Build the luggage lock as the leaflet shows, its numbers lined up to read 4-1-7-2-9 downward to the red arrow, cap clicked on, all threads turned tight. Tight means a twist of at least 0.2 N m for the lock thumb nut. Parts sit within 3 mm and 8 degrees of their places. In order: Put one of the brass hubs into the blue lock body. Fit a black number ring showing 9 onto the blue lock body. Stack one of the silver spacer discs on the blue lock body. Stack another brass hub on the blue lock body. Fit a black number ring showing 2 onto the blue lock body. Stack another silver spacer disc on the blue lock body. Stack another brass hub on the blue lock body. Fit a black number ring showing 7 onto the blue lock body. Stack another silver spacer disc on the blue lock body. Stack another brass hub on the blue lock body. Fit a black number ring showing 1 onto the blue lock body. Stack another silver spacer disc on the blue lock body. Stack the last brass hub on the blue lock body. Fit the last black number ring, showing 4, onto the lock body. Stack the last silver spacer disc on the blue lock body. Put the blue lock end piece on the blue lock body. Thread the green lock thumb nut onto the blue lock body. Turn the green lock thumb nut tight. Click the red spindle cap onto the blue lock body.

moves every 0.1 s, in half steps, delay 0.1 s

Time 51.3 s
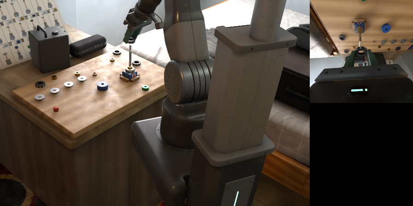C534 R481649585467590527437500422037e510526511

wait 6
R499502498
hold
hold
R497516499
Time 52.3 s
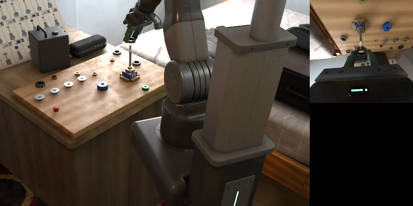C534 R481649585468590528434500425037e510525510

R497532499
R497550499
R500564500
R500574500
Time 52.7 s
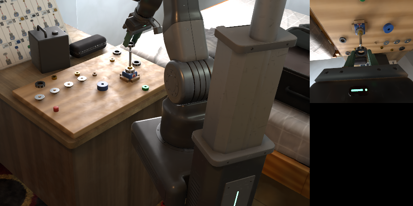C534 R481657585468591528434500425037e507529517

R499576498
R501568497
R501558497
R502540499
